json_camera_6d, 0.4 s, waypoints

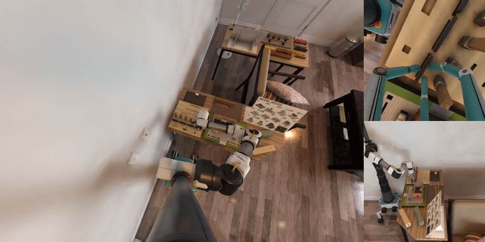R 170 63 1237, 0 36 93, 34 -88 34, 20, tips 0 -16 200, 14 8 200, -15 9 199. Base. Camera 1213, 0 -36 -93
{"arm": {"position": [0.170, 0.063, 1.237], "rotation": [-0.942, -0.312, 0.125, 0.336, -0.879, 0.339], "gripper": 0.020, "thumb": [0.000, -0.016, 0.200], "index": [0.014, 0.008, 0.200], "middle": [-0.015, 0.009, 0.199]}, "base": [0.000, 0.000, 0.000]}

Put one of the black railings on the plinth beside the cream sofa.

{"arm": {"position": [0.170, 0.063, 1.237], "rotation": [-0.942, -0.312, 0.124, 0.336, -0.879, 0.338], "gripper": 0.003, "thumb": [0.000, -0.007, 0.198], "index": [0.003, 0.002, 0.197], "middle": [-0.005, 0.002, 0.196]}, "base": [0.000, 0.001, 0.000]}
